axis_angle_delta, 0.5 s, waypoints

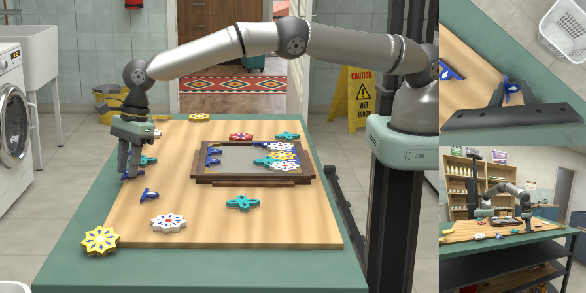R 245 -736 34, 14 -15 -98, -71 -71 0, 35. Camera 1588 -478 529, -95 -3 -31, -3 100 -1

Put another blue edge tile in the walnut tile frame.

position: 0.0 1.5 2.8; rotation: 0.13 0.02 -0.99 4.1; gripper: 0.0
